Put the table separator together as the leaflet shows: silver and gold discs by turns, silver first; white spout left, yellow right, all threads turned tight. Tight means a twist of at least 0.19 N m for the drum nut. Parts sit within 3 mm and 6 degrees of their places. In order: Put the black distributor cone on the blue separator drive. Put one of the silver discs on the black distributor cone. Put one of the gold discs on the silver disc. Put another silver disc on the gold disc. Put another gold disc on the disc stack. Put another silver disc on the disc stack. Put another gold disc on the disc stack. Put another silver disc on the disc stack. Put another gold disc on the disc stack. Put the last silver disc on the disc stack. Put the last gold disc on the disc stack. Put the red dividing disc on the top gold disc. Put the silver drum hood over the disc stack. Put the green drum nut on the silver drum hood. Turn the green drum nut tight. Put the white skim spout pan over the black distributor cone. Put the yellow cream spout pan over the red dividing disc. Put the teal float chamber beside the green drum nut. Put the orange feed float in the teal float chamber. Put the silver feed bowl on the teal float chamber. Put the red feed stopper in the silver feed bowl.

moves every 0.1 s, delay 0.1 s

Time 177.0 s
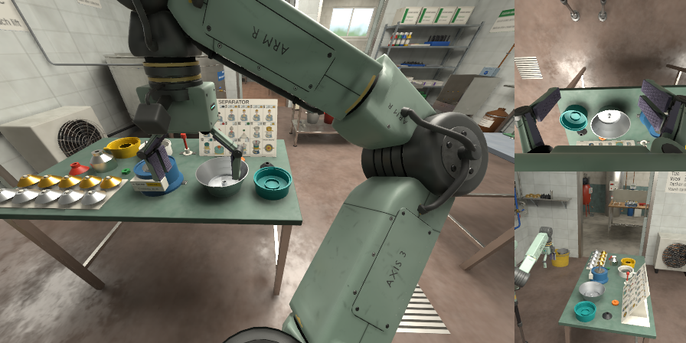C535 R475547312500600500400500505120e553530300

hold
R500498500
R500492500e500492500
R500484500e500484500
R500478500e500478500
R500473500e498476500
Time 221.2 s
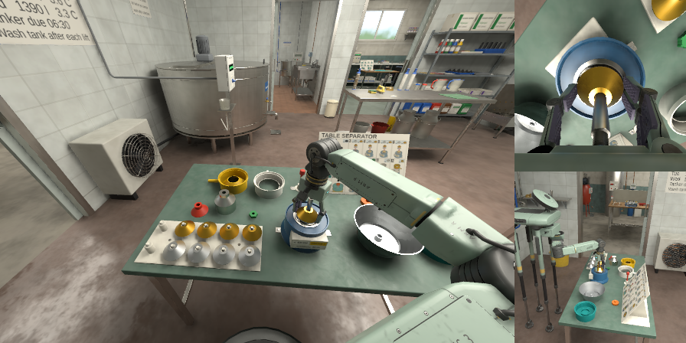C535 R545619354500600500427500569075e586565274

hold
hold
R500497500
R500485500
R497472499
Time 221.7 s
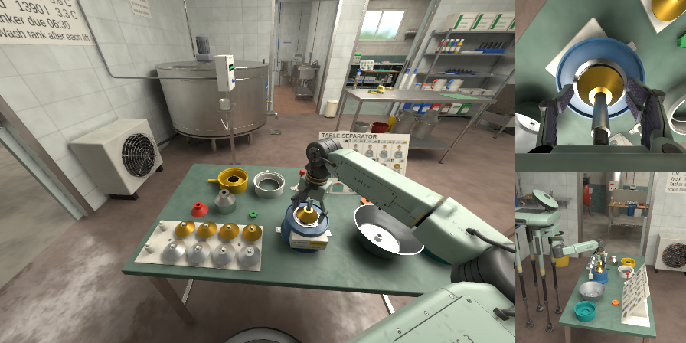C536 R545617354500600500427500569086e586564274

R485464497
R471464495
R458473493
R450484491
R446492490
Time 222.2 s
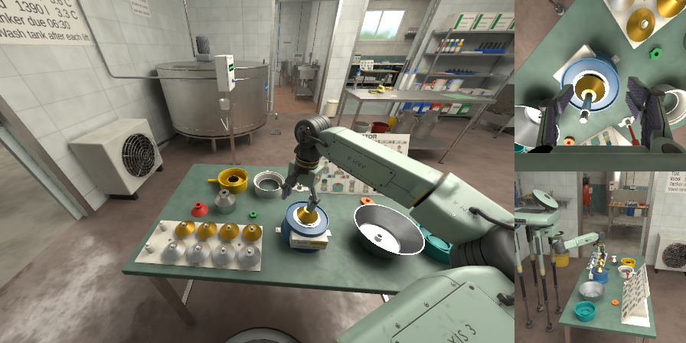C535 R529602351500600500427500569086e582555279

R446496490
R444499490
R444501490
R445503490e478488527
R445503490e477499533
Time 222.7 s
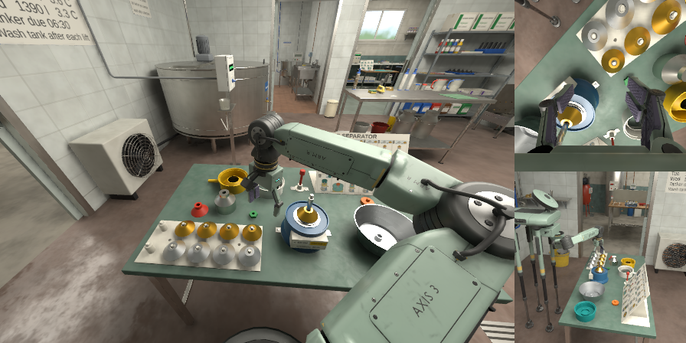C535 R503601346500600500427500569086e575550289

R445504490e476507537
R445505490500499501500e471503536
R445507490
R446507490e466504534
R446509490e464512536
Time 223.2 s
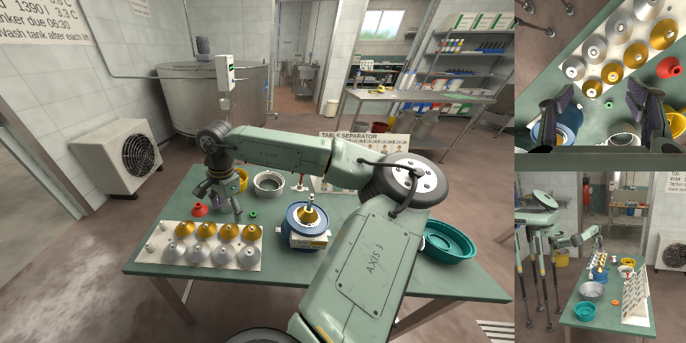C535 R471604340500600500427500568086e556550311

R447511491e460509533
R448513491
R447515490
R449520490
R450525491
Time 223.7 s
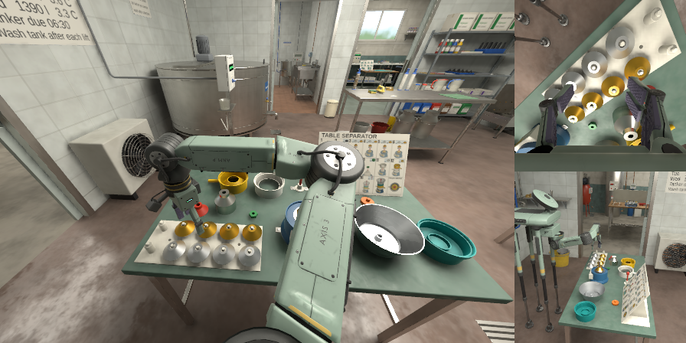C535 R444612335500600500427500568086e533552325

R457532493
R465538494
R477546496
R488548498
R497540500
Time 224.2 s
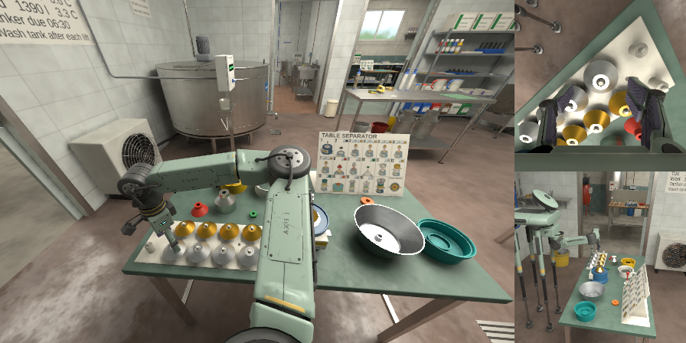C535 R428633331500600500427500568086e517561332

R500529500
R501515500
hold
hold
hold
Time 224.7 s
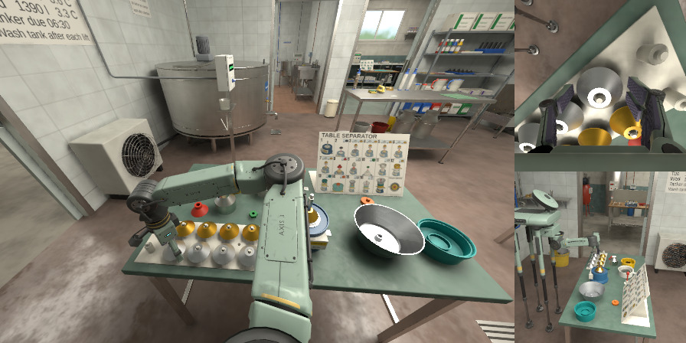C535 R428641331500600500427500568086e517565333

R500500501500500500484
hold
R500500500
hold
hold
hold
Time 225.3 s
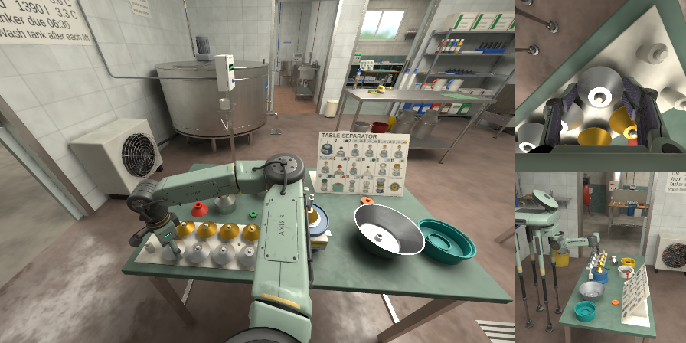C535 R428641332500600500427500568074e517565333

hold
R500500500500500500494
R500497500
R500485500
R502471500
